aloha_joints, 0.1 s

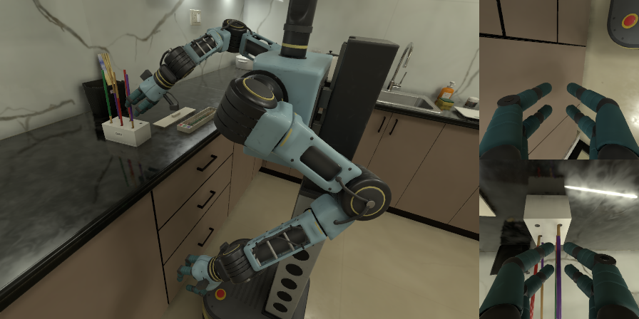R joints 107 12 -102 107 57 -72 5, 510 71 995, 69 18 -70, -19 98 6, 12, tips 19 -14 131, 19 14 131, -19 16 131, -19 -16 131. L joints -67 -14 20 118 66 -26 -72, 166 299 628, 64 -1 -77, -77 0 -64, 20, tips 19 18 131, 19 -18 131, -19 -18 131, -19 18 131. Torso joints 646. Base. Camera -65 611 1283, 29 -79 -53, -91 -40 9
[-1.162, -0.248, 0.348, 2.068, 1.153, -0.454, -1.248, 0.18, 0.019, 0.018, 0.131, 0.019, -0.018, 0.131, -0.019, -0.018, 0.131, -0.019, 0.018, 0.131, 1.875, 0.212, -1.788, 1.861, 0.993, -1.249, 0.090, 0.10, 0.019, -0.014, 0.131, 0.019, 0.014, 0.131, -0.019, 0.016, 0.131, -0.019, -0.016, 0.131, 0.646, 0.000, 0.000, 0.000]

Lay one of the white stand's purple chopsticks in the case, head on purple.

[-1.164, -0.249, 0.348, 2.069, 1.153, -0.454, -1.248, 0.18, 0.019, 0.018, 0.131, 0.019, -0.018, 0.131, -0.019, -0.018, 0.131, -0.019, 0.018, 0.131, 1.874, 0.212, -1.791, 1.851, 0.991, -1.241, 0.085, 0.02, 0.019, -0.009, 0.131, 0.019, 0.008, 0.131, -0.019, 0.011, 0.131, -0.019, -0.011, 0.131, 0.646, 0.000, 0.000, 0.000]
